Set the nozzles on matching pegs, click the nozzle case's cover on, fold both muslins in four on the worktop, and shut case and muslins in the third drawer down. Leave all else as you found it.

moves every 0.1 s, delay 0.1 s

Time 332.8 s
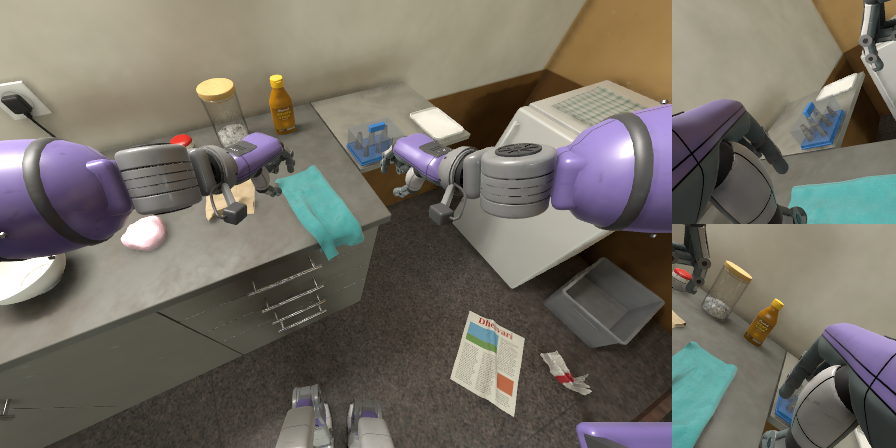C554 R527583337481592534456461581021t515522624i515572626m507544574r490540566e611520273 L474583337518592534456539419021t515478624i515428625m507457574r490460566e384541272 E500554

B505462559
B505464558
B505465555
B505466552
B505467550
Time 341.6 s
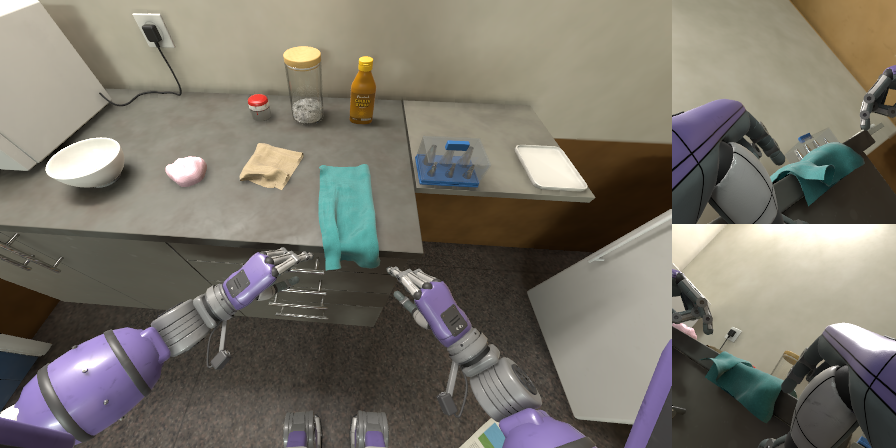C554 R529616297453554570469416545032t515515624i515579625m507544574r490540566e577586187 L482613304569553549456585470039t515490624i515416625m507457574r490460566e395579222 E500554

R500499505501497501500t500498500i500502500 L504499505501501499500t500502500i500498500
R500499507501494501500 L506499507501502498500
R501499508501493501500t500498500i500502500 L508499509501503498500t500502500i500498500
R501498509501492502500t500498500i500502500 L508499510501503498500
R500498510501492502500t500498500i500502500 L508499509502503498500t500502500i500498500
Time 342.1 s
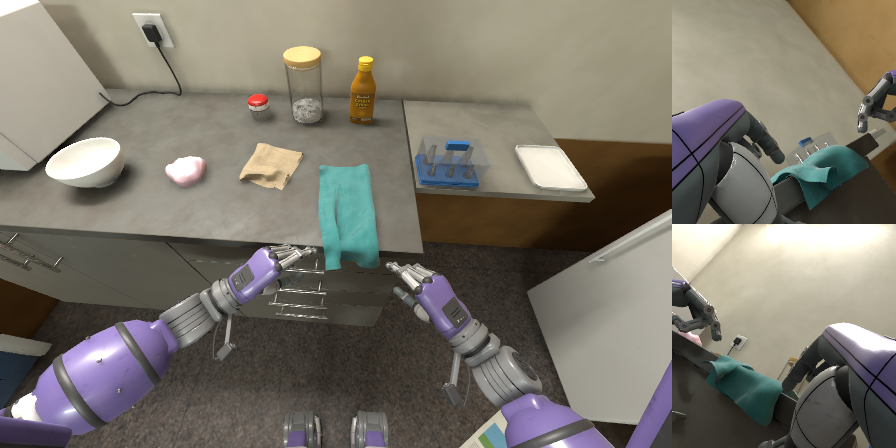C554 R529615300446552566467415540035t515512624i515581625m507544574r490540566e583587194 L485612307572551547458586472042t515492624i515414625m507457574r490460566e397582227 E500554

R500498510501492501500t500497500i500502500 L508499509502503497500i500499500
R500498510502492501500i500502500 L508500510501503497500t500502500i500498500
R500498509502492501500t501497500i500503500 L508499510501503498500i500499500
R501498509501493501500 L507499510501503498500
R501498509501493502500t500498500i500502500 L506500510
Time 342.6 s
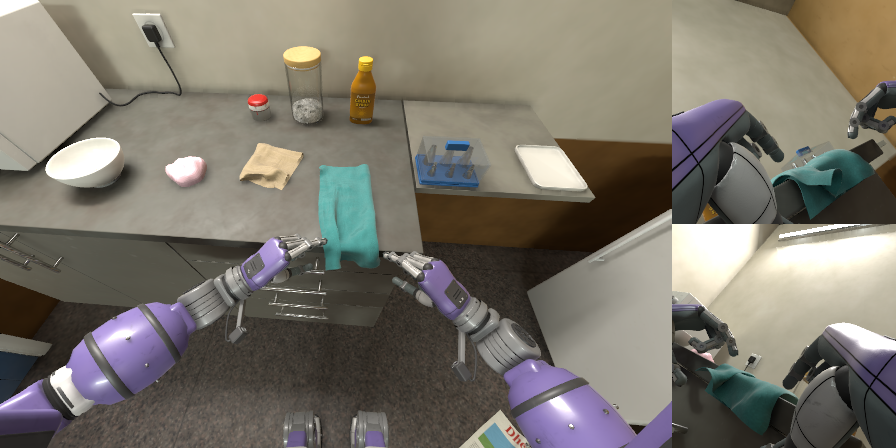C554 R529614304437549560464413533040t515509624i515584625m507544574r490540566e588588203 L489612312577546545460589477045t515494624i515412625m507457574r490460566e400584233 E500554

R500498510501492502500t500498500i500502500 L506500510
R500498510501492501500t500498500i500502500 L506499510501500500500
R500498510501493501500t500498500i500502500 L506500511
R499499513501495501500 L506500510
R496499516501496500500i500501500 L508499508
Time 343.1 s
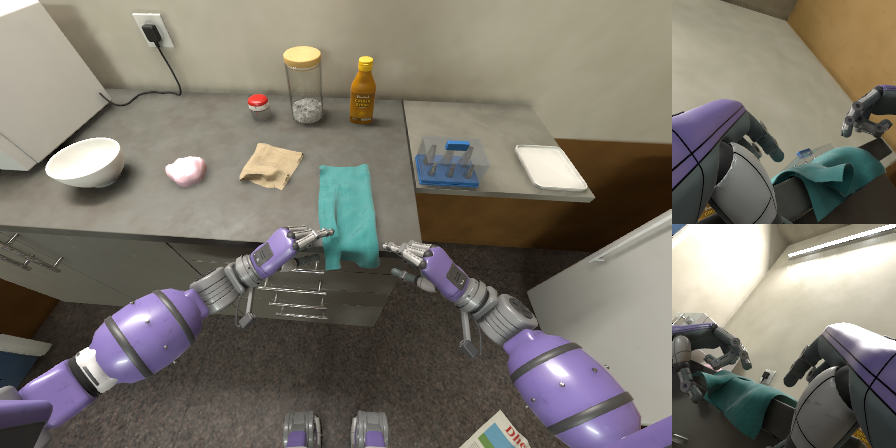C554 R529612309428546551462411527044t515506624i515587625m507544574r490540566e592589214 L492612317578545544461589479045t515495624i515412625m507457574r490460566e403586238 E500554

R493500518500498500500 L509500504
R490500518r500500501 L511500501
R484500512 L512499499
R480500505 L512499499
R482499502 L509500499
